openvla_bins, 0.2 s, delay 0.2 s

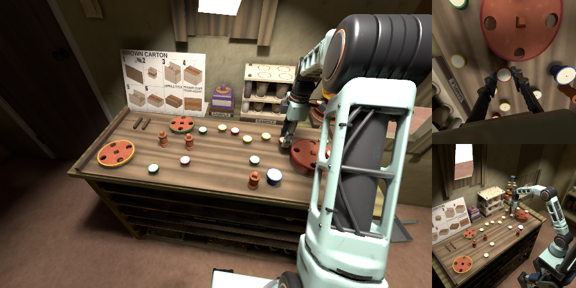R 277 -22 756, 0 71 71, -9 70 -70, 38. Base. Head 8 45. Camera 605, 0 -71 -71

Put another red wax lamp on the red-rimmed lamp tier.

137 130 112 128 119 119 51 128 128 128 128 128
